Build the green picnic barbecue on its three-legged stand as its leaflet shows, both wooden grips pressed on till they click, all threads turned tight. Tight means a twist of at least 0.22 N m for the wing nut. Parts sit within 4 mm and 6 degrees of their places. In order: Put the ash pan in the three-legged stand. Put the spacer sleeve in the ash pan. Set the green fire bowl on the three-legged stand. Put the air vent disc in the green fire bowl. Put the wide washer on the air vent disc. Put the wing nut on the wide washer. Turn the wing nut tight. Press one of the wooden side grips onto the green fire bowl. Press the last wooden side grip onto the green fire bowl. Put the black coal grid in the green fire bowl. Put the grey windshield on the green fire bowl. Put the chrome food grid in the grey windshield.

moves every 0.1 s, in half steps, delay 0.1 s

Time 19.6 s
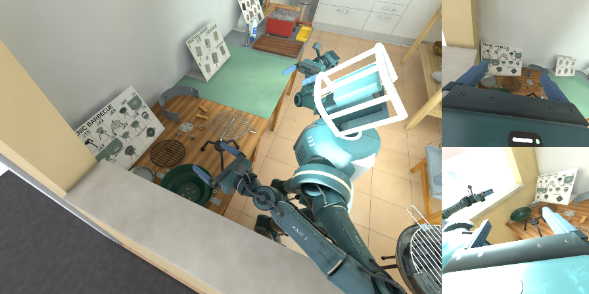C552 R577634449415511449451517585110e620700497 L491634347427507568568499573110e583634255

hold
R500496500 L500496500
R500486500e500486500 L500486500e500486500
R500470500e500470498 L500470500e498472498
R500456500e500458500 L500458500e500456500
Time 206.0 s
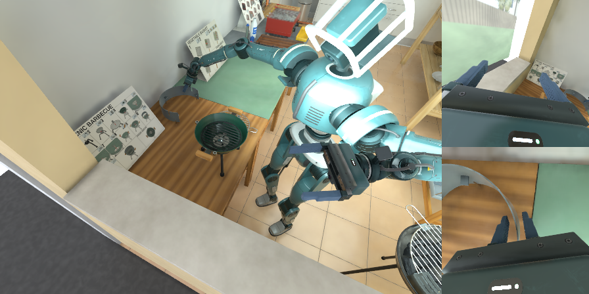C552 R439722545456590505513501599025e530640527 L544603313400507496496499600110e673603313

hold
hold
hold
hold
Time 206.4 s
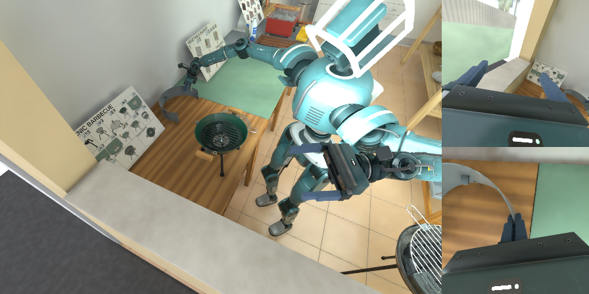C552 R439722545456590505512500599004e530640527 L544603313400507496496499600110e673603313

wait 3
R500484500
R500466500
R500448500
R502442498
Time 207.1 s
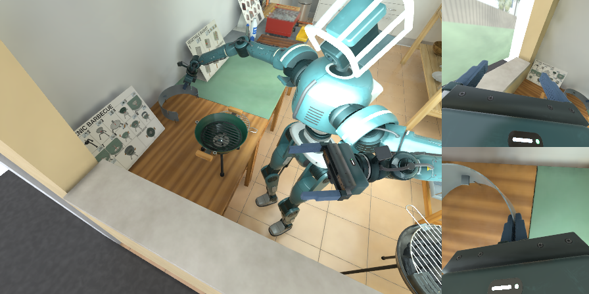C552 R439718545457590506513499599004e531639528 L543603313400507496496499600110e673603313

R502450498
R500462498
R498480500
R500492500
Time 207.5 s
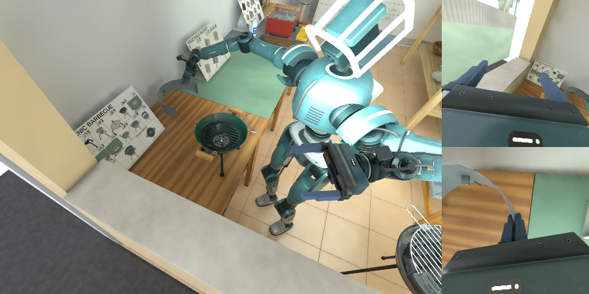C552 R439709545457590506513499599004e534634531 L544603313400507496496499600110e673603313

hold
hold
hold
B498504492
R500496498496500502500 B494510479
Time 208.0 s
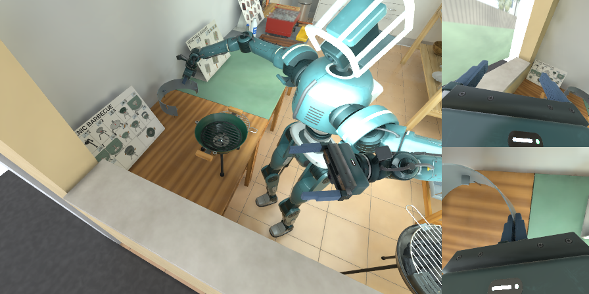C552 R439708545457590506513499599004e534634531 L544603313400507496496499600110e673603313

B489518464
B484524451
R502496498 B481529440
B479533432
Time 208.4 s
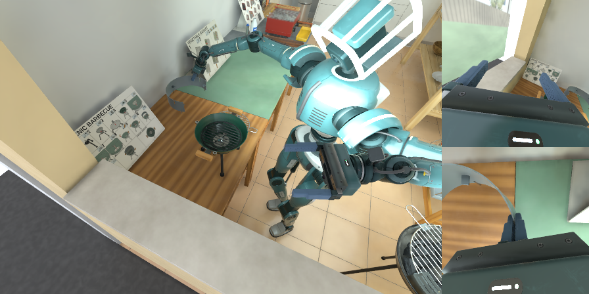C552 R458708556457590509522500598004e550634533 L539603315400507506506499600110e669603303

B479536427
B479537426
R500496498 B479535428
B480532434
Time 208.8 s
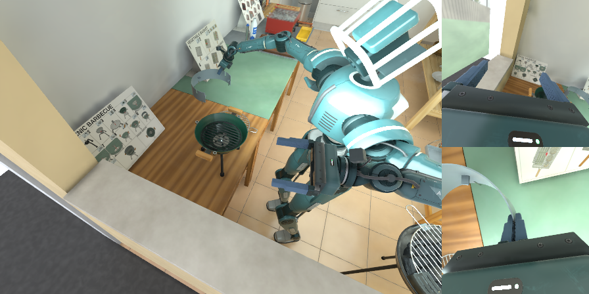C552 R502708574460590518542500591004e588634533 L532603321404507526526499596110e656603282

B483528443
B486522454
B490516467
B494508482
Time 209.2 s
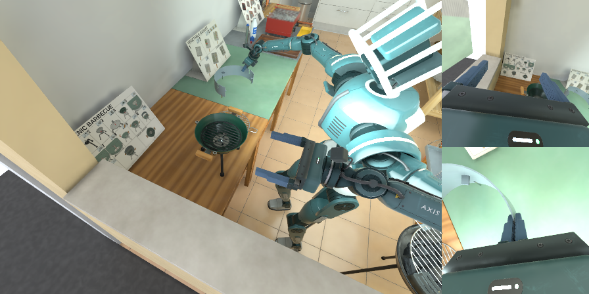C552 R541708581464590525557500582004e619634526 L527603327410507543543499590110e642603268

hold
hold
hold
hold
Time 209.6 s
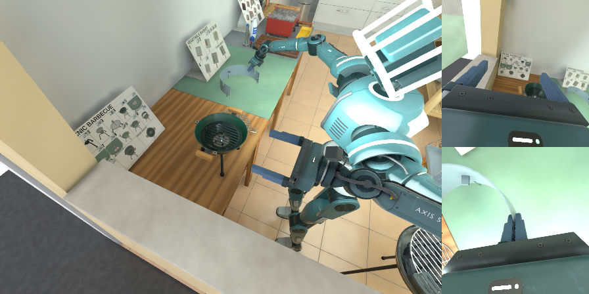C552 R548709582465590526559500580004e624634524 L526603329411507545545499589110e639603265

hold
hold
hold
R487484479500498502500
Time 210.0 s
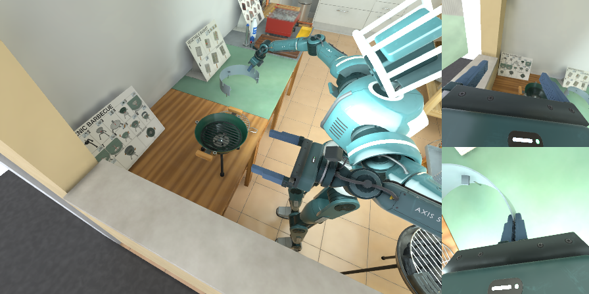C552 R548708582465590526559500580004e624634524 L526603329411507545545499589110e639603266

R475470456500496502500
R462456436498492504500
R458452427498492504500
R455448421498492504500
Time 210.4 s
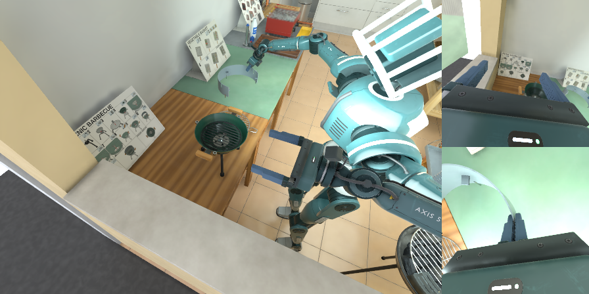C552 R543703574464590525557500582004e626632525 L526603329411507545545499589110e639603265

R455448421498492502500
R453448421498490502500
R453448421498490504500
R453448421498492504500
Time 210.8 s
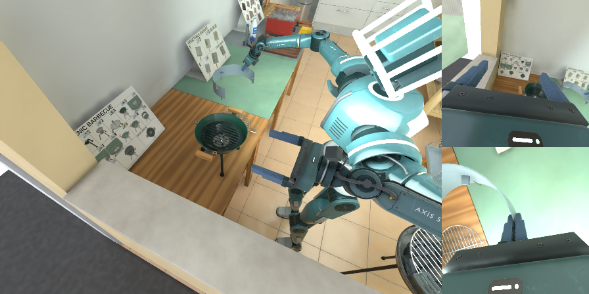C552 R534693558462590523552500585004e626629525 L526603329411507545545499589110e639603265

R455448421498492504500
R455448421498490502500e470480494
R455448423498490502500e464476492
R453448421498492504500
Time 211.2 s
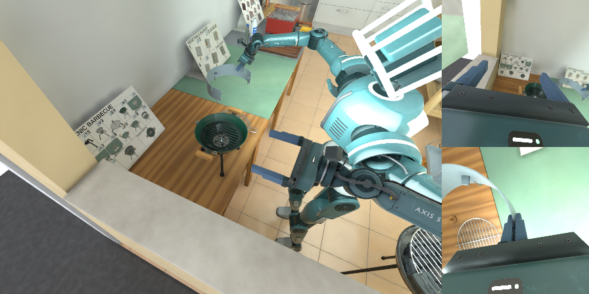C552 R525682541461590520546500589004e621626524 L526603329411507545545499589110e639604265

R455448421498492504500
R455446421498490504500
R455448423498490502500
R453446421498492502500
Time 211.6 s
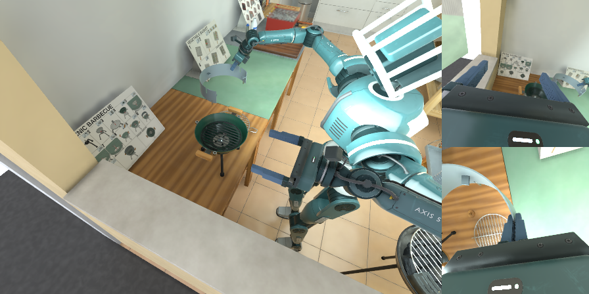C552 R515672525459589518541501591004e613622521 L526603329411507545545499589110e639603265

R455446421498492504500
R455448423498490504500e452470473
R455448423498490504500
R457448421498492502500
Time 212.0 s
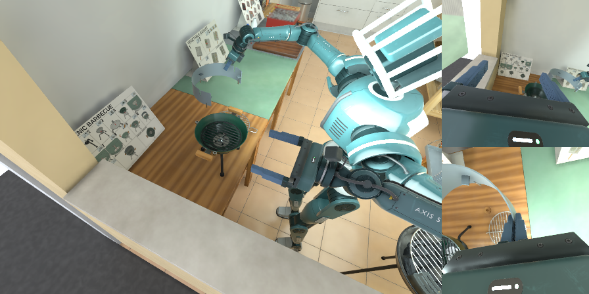C552 R505661508458589515534501594004e602617516 L526603329411507545545499589110e639603265

R459452417498492502500
R465462412498490504500
R474476404498488504500
R490494401498488502500
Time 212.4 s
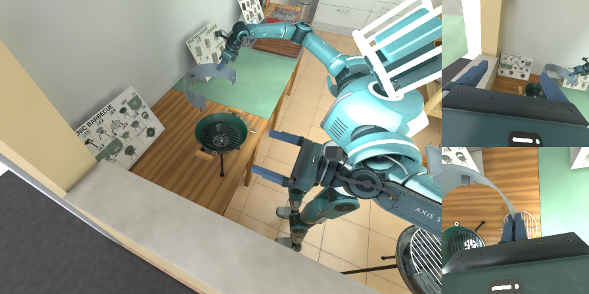C552 R497652491457589512528501596004e592611508 L526603329411507545545499589110e639603265

R502512402498490502500
R516530407498490502500
R523540411498490502500e489504491
R529546416498490502500e487502489
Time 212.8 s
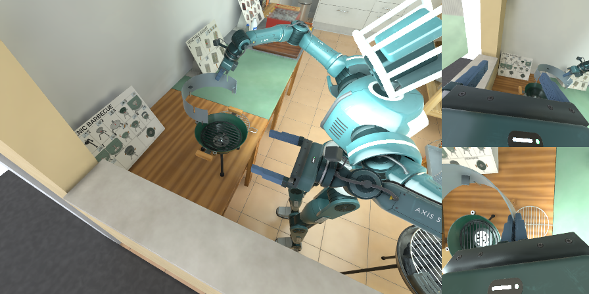C552 R497654470455589508521501598004e587611504 L526603329411507545545499589110e639603265

R529544420496492502500
R524538433496494502500
R517528451498494502500
R510514473
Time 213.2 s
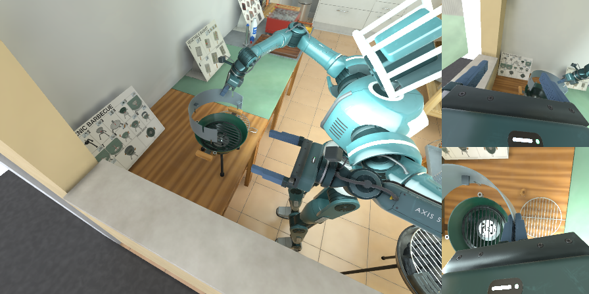C552 R503663454455589505516502599004e584612502 L526603329411507545545499589110e639603265

hold
hold
hold
hold
hold
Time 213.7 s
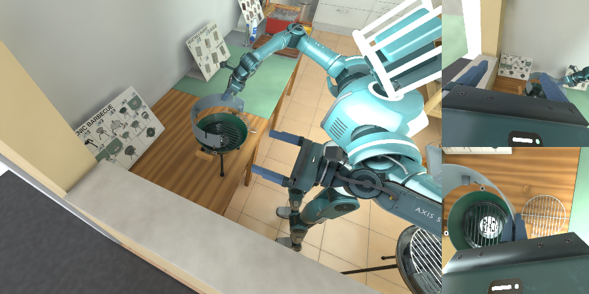C552 R504665451455589505514502599004e583613501 L526603329411507545545499589110e639603265

hold
hold
hold
R500496500
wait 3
R502504494
R505510490500498500500
R505514490
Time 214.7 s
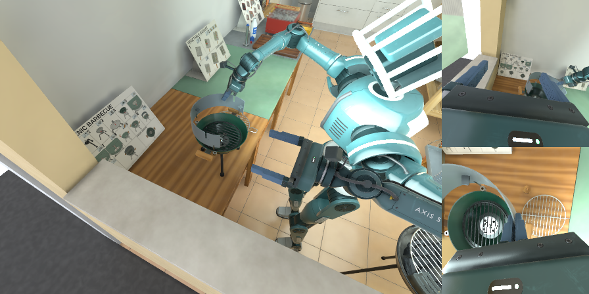C552 R504666450455589505514502599004e583613501 L526603329411507545545499589110e639603265

R500514494
R500514498
R500514500
R500514500
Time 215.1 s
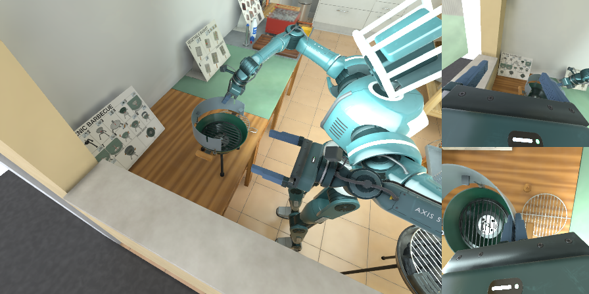C552 R505669449455589505513501599004e582614500 L526603329411507545545499589110e639603265

R500518498
hold
hold
hold
R502504498
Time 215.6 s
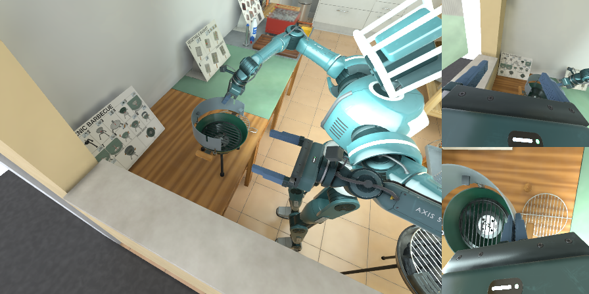C552 R505669450455589504513502599004e582614500 L526603329411507545545499589110e639603265

R502492498
R500478498
R500470498
R500478498
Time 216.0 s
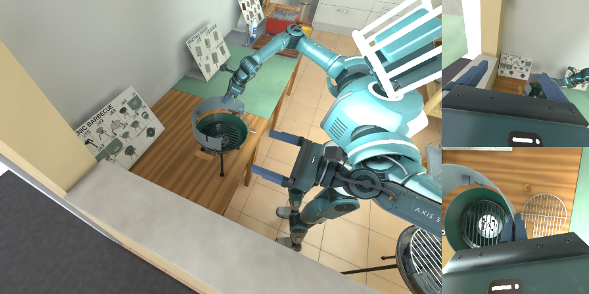C552 R505667449455589505513501599004e582614500 L526603329411507545545499589110e639603265

R500490500
hold
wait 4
R496504500498500504500
R494510500
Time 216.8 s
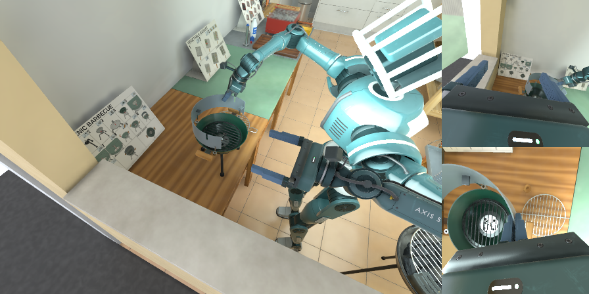C552 R505665449455589505513501599004e583613500 L526603329411507545545499589110e639603265

R496512500500498502500
R498510500
R498510498
R498510498
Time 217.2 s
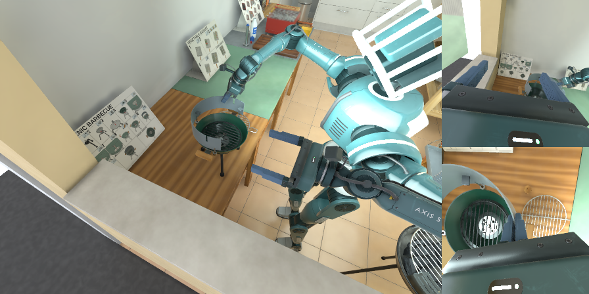C552 R504668449454589505512500599004e582614500 L526603329411507545545499589110e639603265

R500506496
hold
R504498498
R504498500
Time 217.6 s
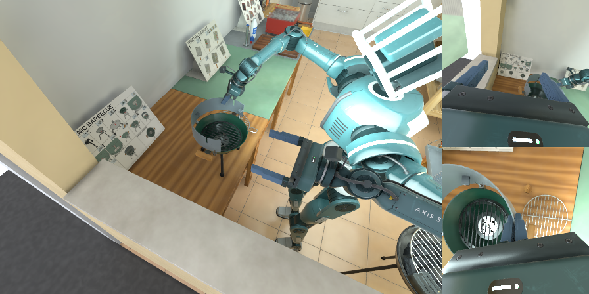C552 R504670449454589505512500599004e582615500 L526603329411507545545499589110e639603265

R504496502
R502496504
R500498502
R498498502
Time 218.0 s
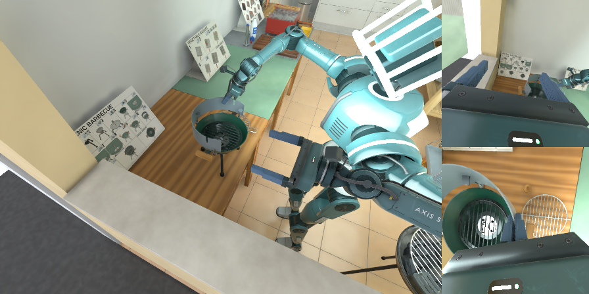C552 R504669449454589505512500599004e582615500 L526603329411507545545499589110e639603265

R496498500
hold
R498498498
R500500496
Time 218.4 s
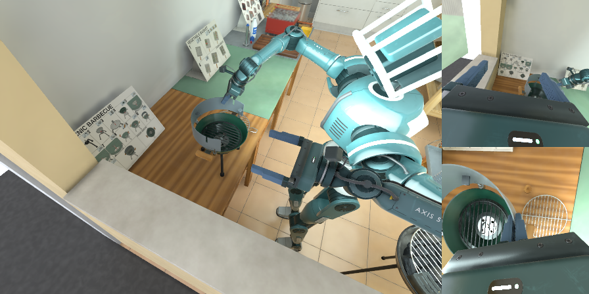C552 R504670450454589505512500599004e582615500 L526603329411507545545499589110e639603265

R500506498
R502512500
R502510500
hold
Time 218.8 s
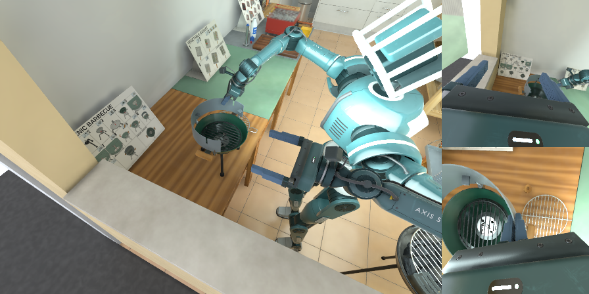C552 R504671449454589505512500599004e582615500 L526603329411507545545499589110e639603265

hold
hold
R500502500
R500508500
hold
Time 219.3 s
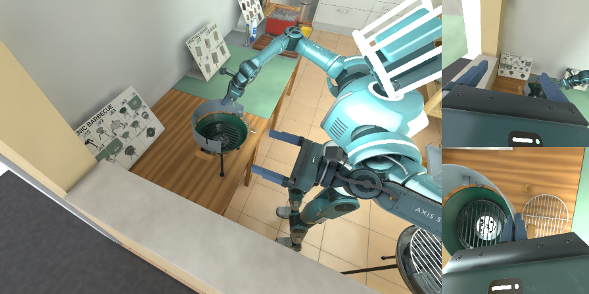C552 R504672449454589505512500599004e582616500 L526603329411507545545499589110e639603265

R500502500500500500517
Re500492498
hold
R500502500
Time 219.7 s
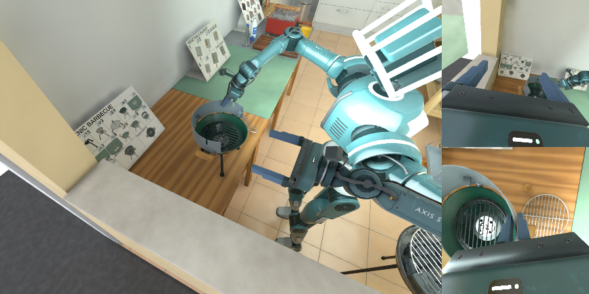C552 R504673449454589506512500599015e581616500 L526603329411507545545499589110e639603265

hold
hold
hold
R510480499
R522460499
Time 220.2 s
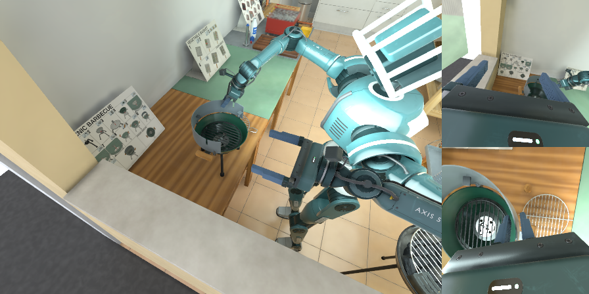C552 R504673449454589505512500599021e582615500 L526603329411507545545499589110e639603265

R530448502
R533452510498502500500
R536466536498506496500
R538480564498508494500
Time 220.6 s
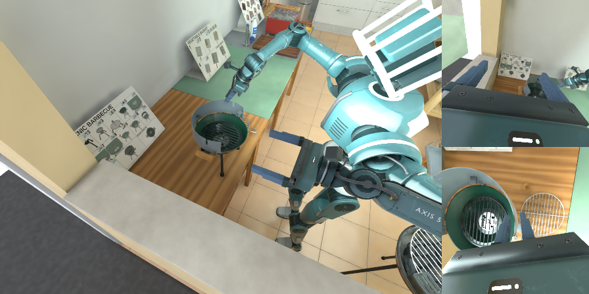C552 R509664450454589505513501599021e586612503 L526603329411507545545499589110e639603265

R543496585496510492500
R542510593496510492503e565512548
R539538586497512490500e556518539
R530564570497514490500
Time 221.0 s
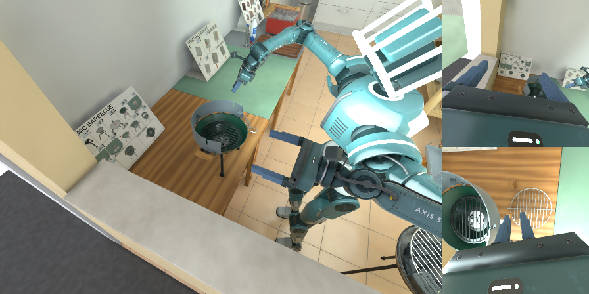C552 R518662466459591506519502598022e597613512 L526603329411507545546499589110e639603266

R519590543499514490500
R509602519498514492500
R504606504498512492500
R500606500498512494500e477530491
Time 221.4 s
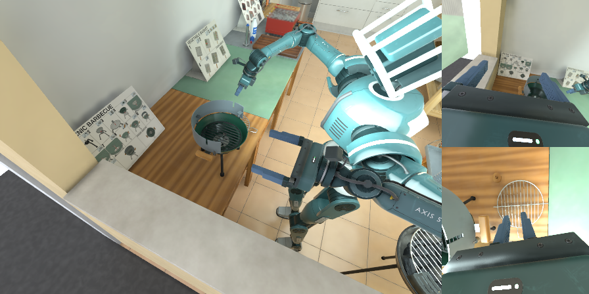C552 R522679476466594508529502596024e602620516 L526603329411507545545499589110e639603265

R500606502498512494500
R502606500498512494500
R502604500498510494500
R502598500498510494500
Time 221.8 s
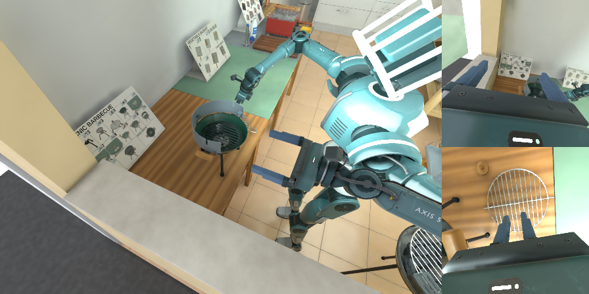C552 R523702477472595510538502593024e596627514 L526603329411507545545499589110e639603265

R502578500500508494500
R500554500500506496500
R500528500
hold
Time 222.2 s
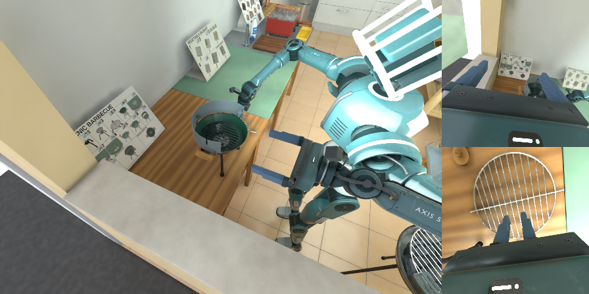C552 R523719476477597511543500590024e592635511 L526603329411507545545499589110e639603265

hold
hold
hold
R494522500e489504491
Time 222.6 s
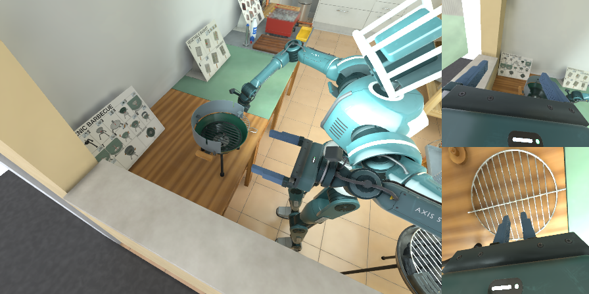C552 R523720477477597511543500590024e592635511 L526603329411507545545499589110e639603265

R488544501500498500500
R484554501
R486550501500498500500
R488544501
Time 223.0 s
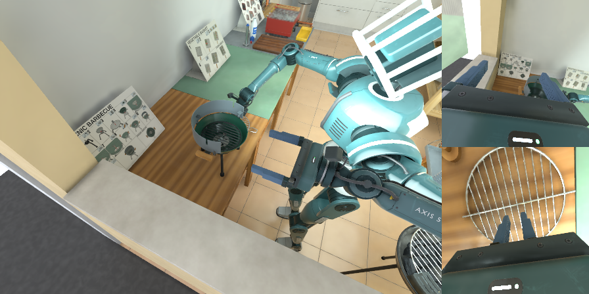C552 R521729477477597511543500590024e589638508 L526603329411507545545499589110e639603266

R492538504
R492530504
R496522504
hold
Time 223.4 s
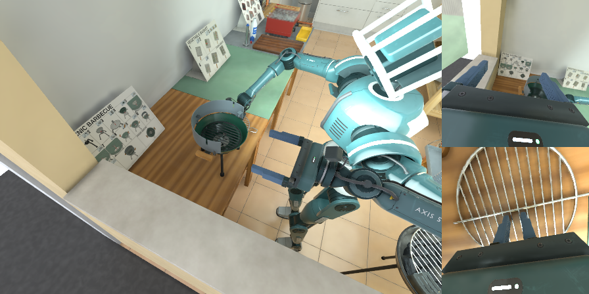C552 R519736477477597511543500591024e587643505 L526603329411507545545499589110e639603266

R500504500
hold
hold
R500504500500500500477
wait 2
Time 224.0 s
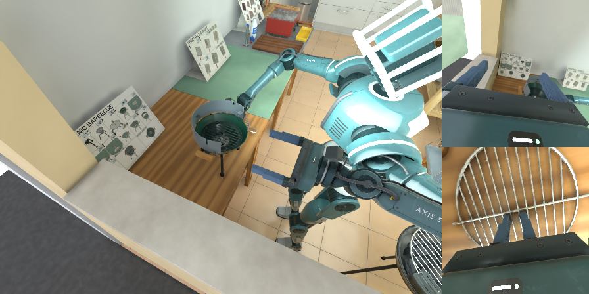C552 R519736477476597511542501591022e586643505 L526603329411507545545499589110e639603266

hold
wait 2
R502482504
R505460514
R510446541
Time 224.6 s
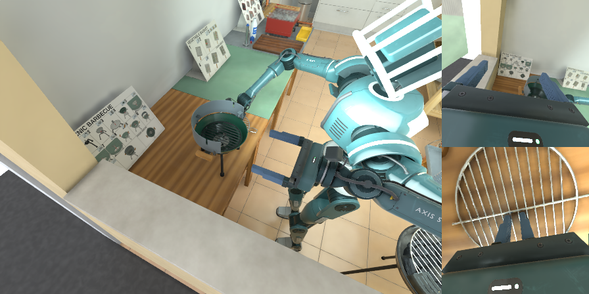C552 R519736478477597511542500591020e587643505 L526603329411507545545499589110e639603266

R518444563e540464536
R522438569
R518430559
R512418539
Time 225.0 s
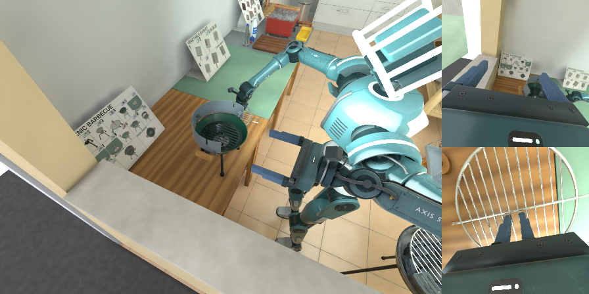C552 R522724489476597510542501591020e595636513 L526603329411507545545499589110e639603266

R505406516
R502400502
R500400500
R500400500e510458503
